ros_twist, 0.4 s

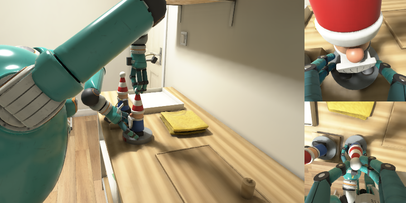R 444 43 222, 0 1 -100, -2 -100 -1, 18, tips 0 -18 145, 12 17 146, -12 16 146. L 428 45 40, 70 -20 -68, -33 -94 -7, 92, tips 0 55 146, 12 -54 147, -12 -54 146. Base. Camera 43 -727 499, 49 80 -35, 86 -51 3

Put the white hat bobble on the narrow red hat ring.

right_twist: {linear: {x: 0.004, y: 0.001, z: 0.000}, angular: {x: -0.01, y: 0.01, z: -1.97}}
right_gripper: {position: 0.003}
right_thumb: {thumb_x: 0.000, thumb_y: 0.000, thumb_z: 0.000}
right_index: {index_x: 0.000, index_y: 0.000, index_z: 0.000}
right_middle: {middle_x: 0.000, middle_y: 0.000, middle_z: 0.000}
left_twist: {linear: {x: 0.000, y: 0.000, z: 0.000}, angular: {x: 0.00, y: 0.00, z: 0.00}}
left_gripper: {position: 0.077}
left_thumb: {thumb_x: 0.000, thumb_y: 0.000, thumb_z: 0.000}
left_index: {index_x: 0.000, index_y: 0.000, index_z: 0.000}
left_middle: {middle_x: 0.000, middle_y: 0.000, middle_z: 0.000}
cmd_vel: {linear: {x: 0.000, y: 0.000}, angular: {z: 0.000}}
